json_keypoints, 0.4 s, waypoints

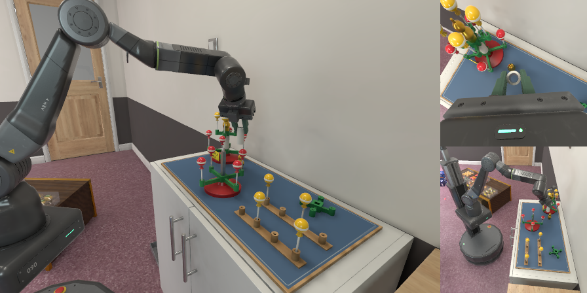R 670 333 182, 17 51 -84, 95 -31 0, 26. Base. Camera 679 -455 378, -10 94 -32, 99 11 2
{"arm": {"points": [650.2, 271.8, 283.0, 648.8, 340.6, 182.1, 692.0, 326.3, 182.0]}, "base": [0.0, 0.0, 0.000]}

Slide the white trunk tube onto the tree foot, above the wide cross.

{"arm": {"points": [577.9, 170.1, 313.5, 608.6, 230.4, 212.3, 638.3, 201.6, 212.6]}, "base": [-0.1, -0.1, 0.000]}
